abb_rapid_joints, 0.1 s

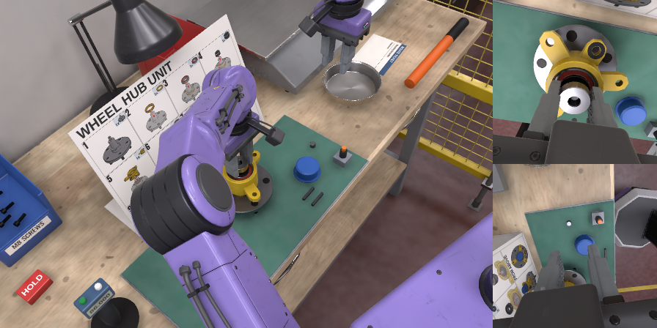R joints 138 31 46 83 -18 -101 138, 552 -207 258, 0 0 -100, -96 -29 0, 31. L joints 127 4 41 78 -17 -75 80, 552 43 124, 0 0 -100, 26 -97 0, 34. Torso joints 789. Base. Camera 40 319 888, 52 -30 -80, -57 -82 -7
T_ROB_R: MoveAbsJ [137.8,30.5,46.3,82.7,-17.7,-100.5,138.1], vmax, fine, tool0;
T_ROB_R: g_MoveTo 30.8;
T_ROB_L: MoveAbsJ [126.9,3.6,40.5,78.1,-17.1,-74.7,80.0], vmax, fine, tool0;
T_ROB_L: g_MoveTo 34.2;
Set_torso [789.2];
Set_base [0.0,0.0,0.0];

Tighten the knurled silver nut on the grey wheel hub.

T_ROB_R: MoveAbsJ [137.8,30.5,46.3,82.9,-17.8,-100.4,138.1], vmax, fine, tool0;
T_ROB_L: MoveAbsJ [122.3,8.6,48.3,78.5,-25.5,-79.3,50.6], vmax, fine, tool0;
T_ROB_L: g_MoveTo 24.2;
Set_base [0.1,0.0,0.0];
